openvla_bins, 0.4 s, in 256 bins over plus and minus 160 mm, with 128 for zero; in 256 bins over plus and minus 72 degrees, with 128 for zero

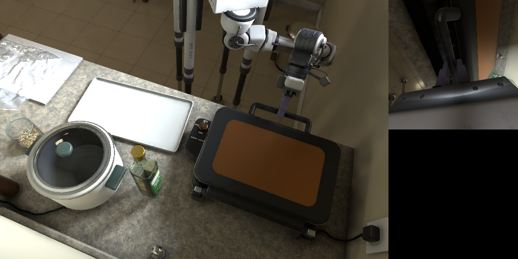R 276 -53 838, -23 89 39, -26 33 -91, 18. Base. Camera 1756, 3 -49 -87

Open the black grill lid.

118 117 43 124 127 129 38 128 128 128
